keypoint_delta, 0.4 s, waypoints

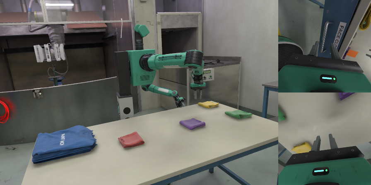R 451 433 1474, -1 100 0, -99 -1 -17, 30. L 411 644 1795, 29 58 -76, 21 -82 -54, 40. Base. Camera 1383, -2 23 97, 100 7 0

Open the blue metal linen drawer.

R500500500 L512528464498505503501496496 B500500500
